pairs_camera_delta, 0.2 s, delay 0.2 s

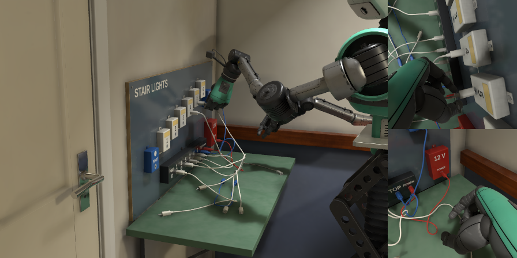R 268 20 1809, -58 82 3, -27 -23 93, 14, tips 15 27 124, 16 68 125, 6 43 74, -10 40 66, -22 39 60. L 52 -99 1765, -37 38 85, 24 -84 48, 6, tips 15 -31 124, 15 -61 125, 6 -44 74, -10 -40 66, -22 -39 60. Base. Camera 1389, 1 -97 -23

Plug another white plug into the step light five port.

R: grip=+1 thumb thumb_x=+0 thumb_y=+0 thumb_z=+0 index index_x=+0 index_y=+1 index_z=-1 middle middle_x=+0 middle_y=+0 middle_z=+0 ring ring_x=+0 ring_y=+0 ring_z=+0 little little_x=+0 little_y=+0 little_z=+0 | L: position x=+0 y=+0 z=+0 grip=-6 thumb thumb_x=+0 thumb_y=-6 thumb_z=+1 index index_x=+1 index_y=+8 index_z=+0 middle middle_x=+0 middle_y=+0 middle_z=+0 ring ring_x=+0 ring_y=+0 ring_z=+0 little little_x=+0 little_y=+0 little_z=-1 | base forward=+0 left=+0 turn_left=+0.0
